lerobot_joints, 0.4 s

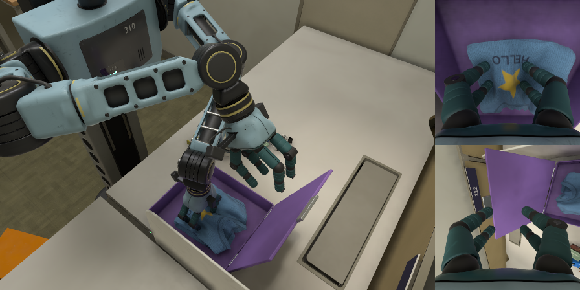R joints 114 24 -98 84 -99 77 61, 621 -81 1097, 58 -1 -82, -82 0 -58, 45, tips 19 -31 131, 19 31 131, -19 30 131, -19 -30 131. L joints 75 -7 -98 62 -100 77 161, 453 -98 779, 0 0 -100, 0 100 0, 50, tips 19 30 131, 19 -36 131, -19 -34 131, -19 30 131. Torso joints 655. Base. Camera 745 -386 1563, -40 50 -77, 78 62 0
{"right_j1.pos": 114.2, "right_j2.pos": 24.1, "right_j3.pos": -98.5, "right_j4.pos": 83.5, "right_j5.pos": -99.2, "right_j6.pos": 76.6, "right_j7.pos": 61.3, "right_grip.pos": 40, "right_thumb_x.pos": 18.5, "right_thumb_y.pos": -30.6, "right_thumb_z.pos": 131.3, "right_index_x.pos": 18.6, "right_index_y.pos": 30.6, "right_index_z.pos": 131.4, "right_middle_x.pos": -18.6, "right_middle_y.pos": 30.5, "right_middle_z.pos": 131.4, "right_ring_x.pos": -18.6, "right_ring_y.pos": -30.5, "right_ring_z.pos": 130.9, "left_j1.pos": 75.4, "left_j2.pos": -7.3, "left_j3.pos": -98.4, "left_j4.pos": 61.7, "left_j5.pos": -100.0, "left_j6.pos": 77.3, "left_j7.pos": 161.1, "left_grip.pos": 45, "left_thumb_x.pos": 19.0, "left_thumb_y.pos": 30.5, "left_thumb_z.pos": 130.9, "left_index_x.pos": 18.6, "left_index_y.pos": -36.0, "left_index_z.pos": 131.4, "left_middle_x.pos": -18.6, "left_middle_y.pos": -34.4, "left_middle_z.pos": 131.2, "left_ring_x.pos": -18.6, "left_ring_y.pos": 30.5, "left_ring_z.pos": 131.2, "t1.pos": 654.8, "forward.pos": 0.0, "left.pos": 0.0, "turn_left.pos": 0.0}

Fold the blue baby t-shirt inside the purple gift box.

{"right_j1.pos": 114.2, "right_j2.pos": 24.1, "right_j3.pos": -98.5, "right_j4.pos": 83.6, "right_j5.pos": -99.2, "right_j6.pos": 76.6, "right_j7.pos": 61.3, "right_grip.pos": 40, "right_thumb_x.pos": 18.5, "right_thumb_y.pos": -30.9, "right_thumb_z.pos": 131.3, "right_index_x.pos": 18.6, "right_index_y.pos": 30.9, "right_index_z.pos": 131.5, "right_middle_x.pos": -18.6, "right_middle_y.pos": 30.8, "right_middle_z.pos": 131.4, "right_ring_x.pos": -18.6, "right_ring_y.pos": -30.9, "right_ring_z.pos": 130.9, "left_j1.pos": 75.2, "left_j2.pos": -7.5, "left_j3.pos": -98.5, "left_j4.pos": 61.4, "left_j5.pos": -100.1, "left_j6.pos": 77.3, "left_j7.pos": 161.0, "left_grip.pos": 0, "left_thumb_x.pos": 18.9, "left_thumb_y.pos": 7.5, "left_thumb_z.pos": 125.7, "left_index_x.pos": 18.6, "left_index_y.pos": -1.2, "left_index_z.pos": 123.0, "left_middle_x.pos": -18.6, "left_middle_y.pos": -0.3, "left_middle_z.pos": 123.0, "left_ring_x.pos": -18.6, "left_ring_y.pos": 1.6, "left_ring_z.pos": 123.6, "t1.pos": 654.7, "forward.pos": 0.0, "left.pos": 0.0, "turn_left.pos": 0.0}
